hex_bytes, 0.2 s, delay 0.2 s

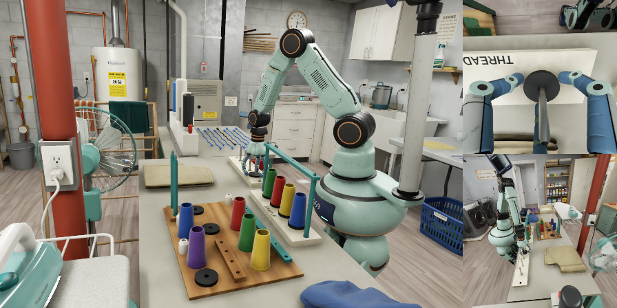R 135 485 1317, 0 100 -1, -26 0 -96, 61, tips 0 -36 147, 35 20 147, -34 20 147. Base. Camera 525, 2 29 96, 100 -5 0

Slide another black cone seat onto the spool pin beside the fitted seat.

80080E6D6800800800894800800800800800800800800800800800800
